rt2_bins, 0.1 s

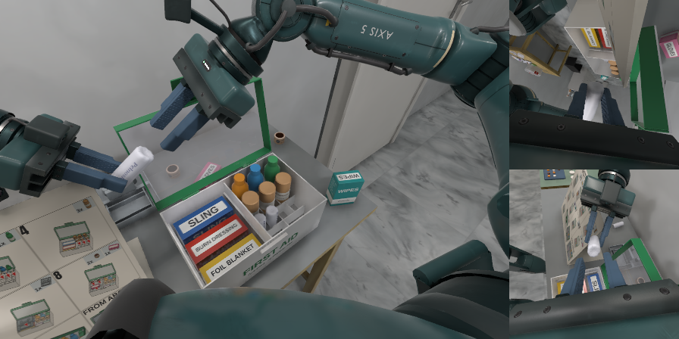R 399 -21 340, 5 77 -64, 96 14 25, 32. L 406 64 275, -25 -77 -59, 97 -20 -15, 24. Base. Head -22 47. Camera 103 -30 553, 63 -26 -73, -38 -92 0

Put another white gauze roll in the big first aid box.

0 128 128 128 127 126 128 154 128 128 128 128 128 128 210 128 128 128 128 128
